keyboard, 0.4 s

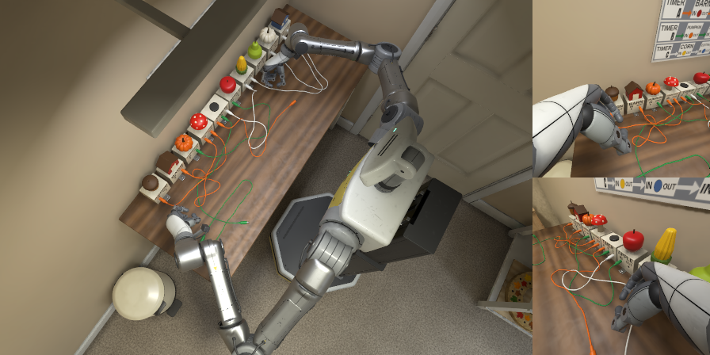R 117 1424 832, 15 84 -52, -98 18 1, 4, tips 17 36 122, 19 65 123, 7 47 80, -11 44 71. L -188 1310 262, 29 84 46, 84 0 -54, 5, tips 17 -36 122, 18 -66 124, 7 -47 80, -11 -44 72. Base. Camera 1513, 5 96 29, 100 -6 0

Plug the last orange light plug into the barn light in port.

R> d12 r1 s9 q17 j1 L> x1
